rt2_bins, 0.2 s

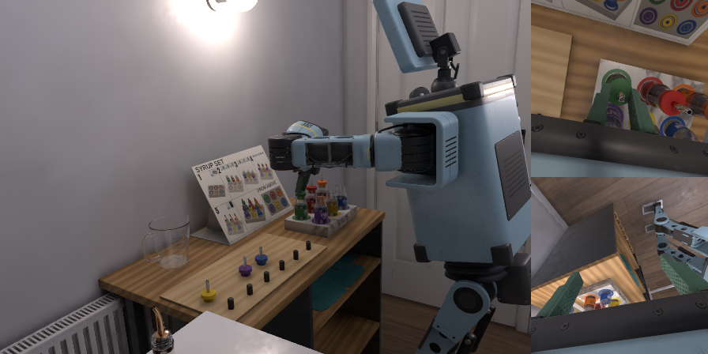R 312 -394 1095, 2 25 -97, -100 8 0, 110. L 514 77 1013, 31 4 -95, 13 -99 0, 26. Base. Camera -429 1278 1470, 66 -71 -26, -74 -67 -5

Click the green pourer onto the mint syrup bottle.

0 128 128 128 128 128 128 0 127 133 148 128 128 128 188 128 128 128
